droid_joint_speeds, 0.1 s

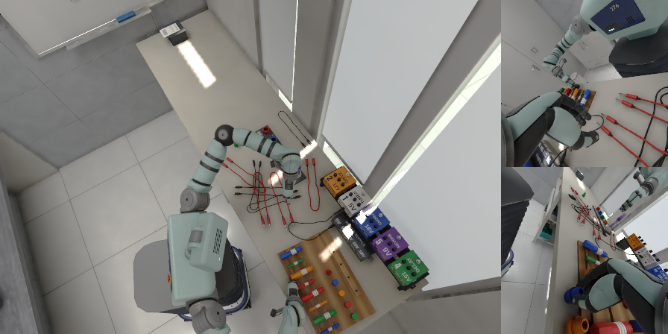R joints 57 83 -34 128 118 -68 2, 452 -188 32, 0 0 -100, 31 95 0, 8, tips 12 29 105, 18 50 106, 3 48 105. L joints 135 77 -110 94 -51 83 80, 519 185 162, 0 0 -100, 25 97 0, 21, tips 13 -23 104, 18 -56 105, 3 -56 105. Torso joints 110. Base. Camera 385 -283 1509, 0 43 -90, 98 -18 -8

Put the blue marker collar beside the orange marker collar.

[0.00, 0.00, 0.00, 0.00, 0.00, 0.00, 0.00, 1.00, -0.010, -0.059, 0.017, 0.004, 0.038, 0.015, 0.000, 0.000, 0.000, 0.00, 0.00, 0.00, 0.00, 0.00, 0.00, 0.00, 0.74, 0.000, 0.000, 0.000, 0.000, 0.000, 0.000, 0.000, 0.000, 0.000, 0.000, 0.000, 0.000, 0.00]
